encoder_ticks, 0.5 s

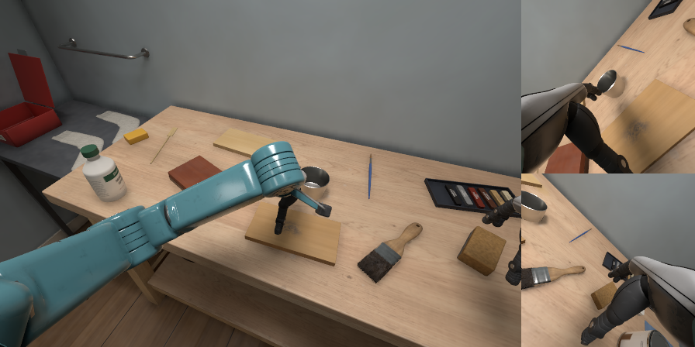R joints 51 49 -34 119 44 -93 44, 500 -262 164, 0 0 -100, 100 0 0, 96, tips 15 -12 123, 21 106 124, 4 106 125. L joints 50 21 -49 110 17 -100 50, 510 112 94, 1 7 -100, -100 0 -1, 96, tips 16 34 109, 22 -127 109, 4 -128 111. Torso joints 348. Base. Head 22 41. Camera 133 31 531, 70 28 -66, 37 -93 0
2623,2600,1656,3406,2546,987,2548,96,15,-12,123,21,106,124,4,106,125,2615,2290,1487,3299,2244,907,2613,96,16,34,109,22,-127,109,4,-128,111,348,0,0,2048,2297,2519

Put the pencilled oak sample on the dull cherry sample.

2622,2601,1657,3406,2547,988,2548,96,15,-12,123,21,106,124,4,106,125,2579,2248,1440,3249,2173,937,2658,96,16,34,109,22,-127,110,4,-127,112,348,0,0,2048,2296,2519
